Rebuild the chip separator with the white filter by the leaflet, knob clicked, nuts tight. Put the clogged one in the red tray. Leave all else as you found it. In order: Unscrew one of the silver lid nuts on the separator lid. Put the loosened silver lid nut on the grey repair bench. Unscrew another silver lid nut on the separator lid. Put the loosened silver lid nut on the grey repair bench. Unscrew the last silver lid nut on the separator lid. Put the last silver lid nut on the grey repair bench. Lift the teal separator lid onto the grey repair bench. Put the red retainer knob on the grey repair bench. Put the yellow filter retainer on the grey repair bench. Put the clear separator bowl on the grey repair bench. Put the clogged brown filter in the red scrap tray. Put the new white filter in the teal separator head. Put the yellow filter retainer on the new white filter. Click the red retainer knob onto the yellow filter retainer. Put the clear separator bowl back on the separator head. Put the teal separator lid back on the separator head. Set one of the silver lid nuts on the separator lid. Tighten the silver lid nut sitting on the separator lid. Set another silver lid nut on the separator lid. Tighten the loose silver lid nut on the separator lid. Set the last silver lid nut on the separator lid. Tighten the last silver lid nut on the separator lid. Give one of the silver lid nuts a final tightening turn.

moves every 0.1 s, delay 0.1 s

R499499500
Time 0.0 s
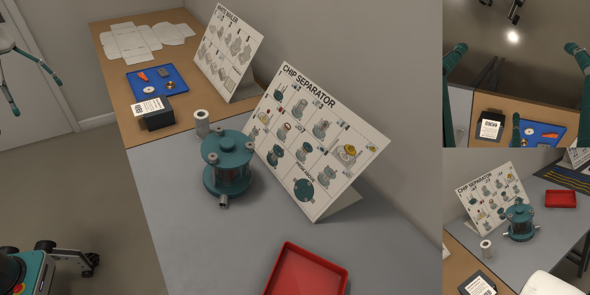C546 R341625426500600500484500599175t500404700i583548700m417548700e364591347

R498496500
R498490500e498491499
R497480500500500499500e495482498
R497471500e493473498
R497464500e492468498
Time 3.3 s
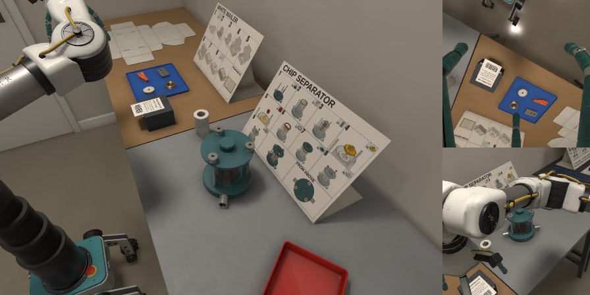C546 R384602455499600500459500591175t500404700i583548700m417548700e423568381

hold
hold
hold
hold
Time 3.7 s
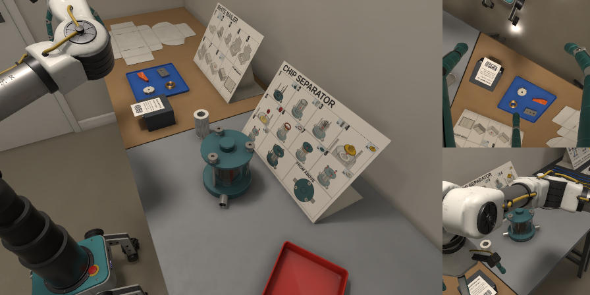C546 R384602455500600500458500591175t500404700i583548700m417548700e423568381

hold
hold
R514502491500517500500t500503500i497499500m503499500e516482480
R531505482500534499500t500509500i492496500m508496500e528462460
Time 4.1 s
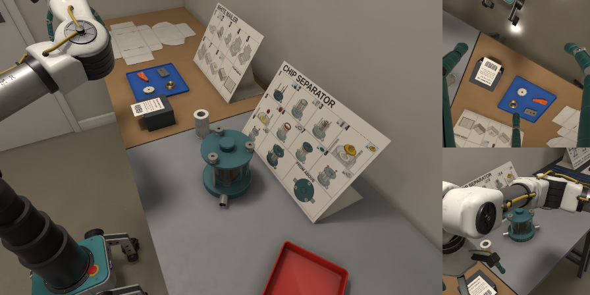C546 R384602455500600500461500592175t500405700i583548700m418548700e424567380

R549508472500548499500t500512500i490494500m510494500e536445441
R558510465500553500500t500511500i491494500m509494500e533440433
R563510462501555501500t500511500i491494500m509494500e531454433
R565510461501556501500t500511500i490495500m509495500e528472438
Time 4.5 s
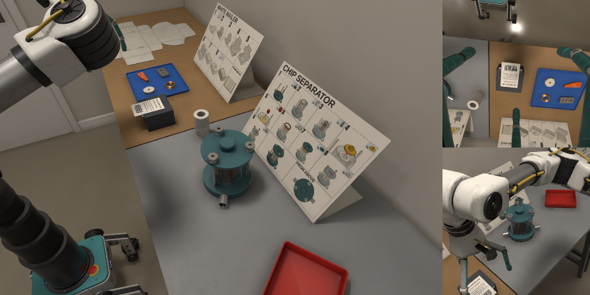C546 R401605445501600500514500599147t500420700i570540700m430540700e435550362

R565511461501556501500t500511500i490495500m510495500
R565511462500555500500t500511500i490495500m510495500
R565512463500555500500t500511500i491494500m510494500
R564511463499555500500t500511500i491494500m509494500
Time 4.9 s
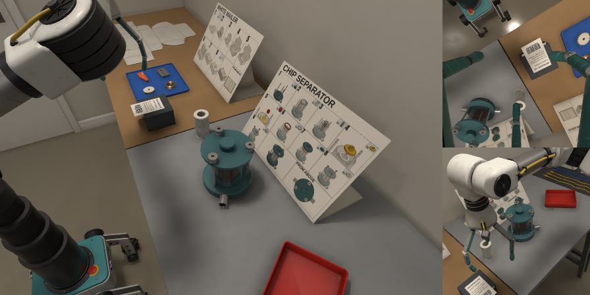C546 R422609433500600501567500574118t500435700i557533700m443533700e443547344

R564512463499556500500t500511500i490494500m510494500e515501454
R564512463499556500500t500511500i490494500m510494500e512500456
R564511463500556500500t500511500i490494500m510494500
R564511463500556499500t500512500i490494500m510494500
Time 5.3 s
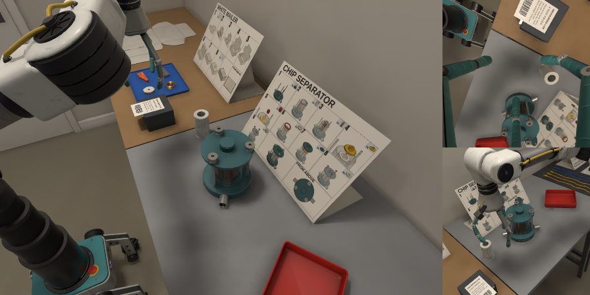C546 R442613422499600500598501522089t500450700i545526700m456526700e447547330

R565511463500555499500t500512500i490494500m510494500
R565512463500555499500t500512500i489494500m511494500
R564512464500555500500t500512500i489494500m511494500e504504470
R564512463500556500500t500513500i489494500m511494500
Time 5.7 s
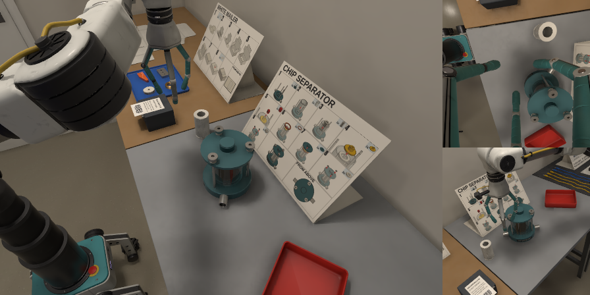C546 R463617410499600500593501463058t500465700i531518700m469518700e449549319

R564511463499556499500t500502499i498499499m502499499
R562511464499556499500t500512497i485491496m516491496
R554509469499555499500t500503500i498499500m502499500
R544508475500553499500i497498501m503498501e501503490
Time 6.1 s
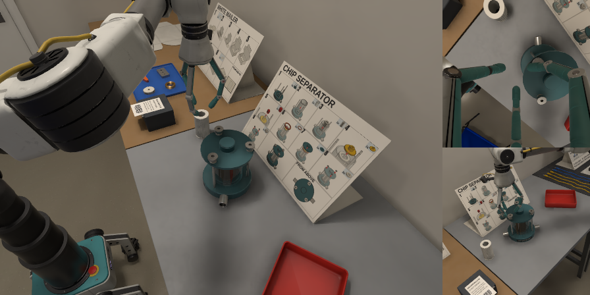C546 R485621398499600500549500413034t500477699i521512698m480512698e450550313

R528504484500539499500t500509498i488493497m512493497
R514501492t500499500i500500501m500500501
Rt500497501i503502501m497502501
hold
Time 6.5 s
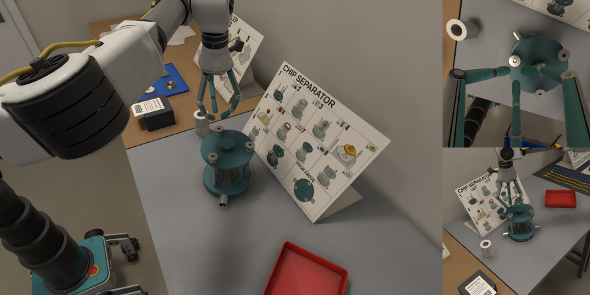C546 R491622394500600500524500403034t500476699i520512699m480512699e450550312

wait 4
R497498501
hold
hold
R497498501
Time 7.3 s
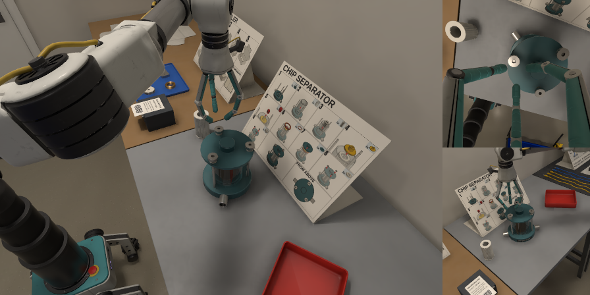C546 R490622395500600500524500403037t500475700i522513699m479512700e450550311

hold
hold
R499508504500505500500
R501517508500509500500
R501528508500513500500
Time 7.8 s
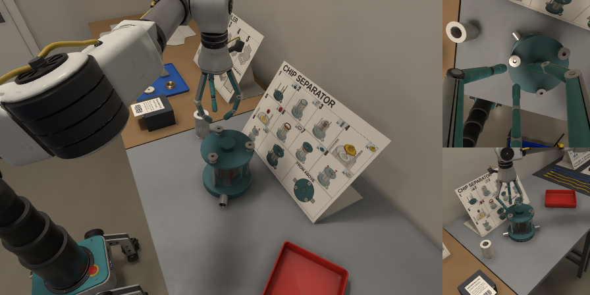C546 R490624395500600500520500402037t500475700i522513699m479512700e450551312

R501532507500513500500
R499530503500510500500
R498525502
R498518501
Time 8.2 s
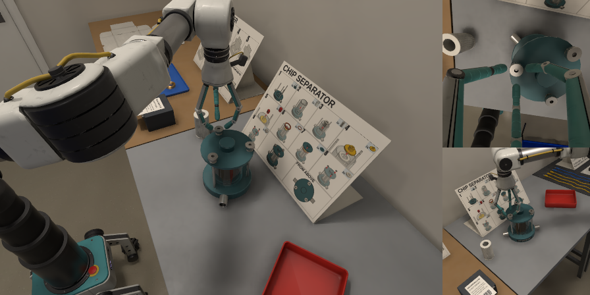C546 R491634397500600500508500400037t500475700i522513699m479512700e451555314

R499513501e501505500
R499508500
hold
hold
